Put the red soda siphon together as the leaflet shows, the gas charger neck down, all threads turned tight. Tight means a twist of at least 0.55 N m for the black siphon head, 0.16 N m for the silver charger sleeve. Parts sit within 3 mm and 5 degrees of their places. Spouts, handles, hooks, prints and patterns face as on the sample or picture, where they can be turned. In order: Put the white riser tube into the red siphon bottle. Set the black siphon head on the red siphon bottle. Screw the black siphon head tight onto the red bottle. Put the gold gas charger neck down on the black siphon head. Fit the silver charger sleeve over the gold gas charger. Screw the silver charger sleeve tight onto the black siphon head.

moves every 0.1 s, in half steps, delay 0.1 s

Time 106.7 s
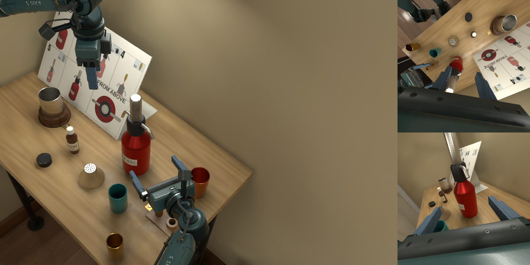C548 R496701391452524585587500549110e488688278 L457653421500600500490500600056e388623437

hold
hold
hold
hold
hold
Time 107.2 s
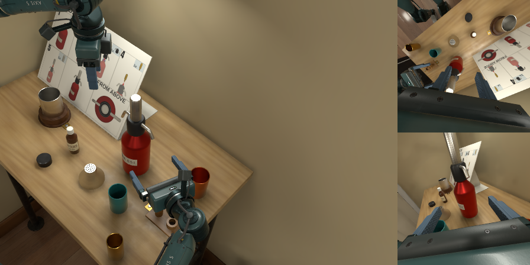C548 R496701391452524585587500549110e488688278 L457653421500600500490500600056e388623437

hold
hold
hold
hold
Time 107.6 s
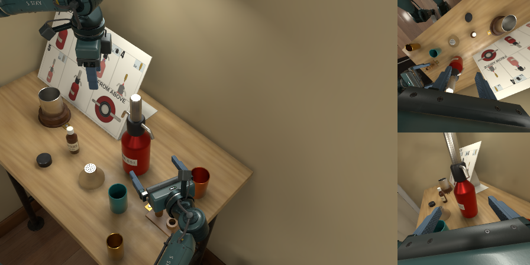C548 R496701391452524585587500549110e488688278 L457653421500600500490500600056e388623437

hold
hold
hold
hold
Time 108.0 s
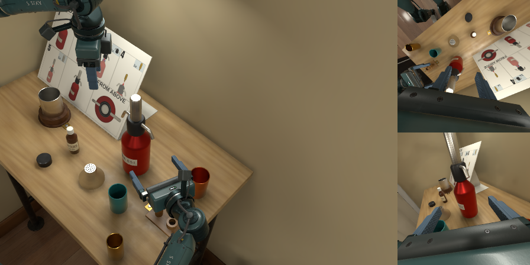C548 R496701391452524585587500549110e488688278 L457653421500600500490500600056e388623437

done
